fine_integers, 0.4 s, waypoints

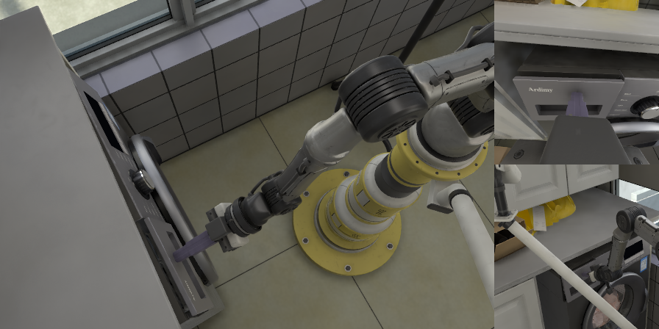R 424 370 72, 63 59 -50, 68 -73 0, 0. Camera 274 420 884, 10 -31 -95, -95 -30 0
42354,37007,7173,-22780,-8954,-13094,0

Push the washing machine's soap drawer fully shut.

43519,38270,7175,-22791,-8944,-13080,47
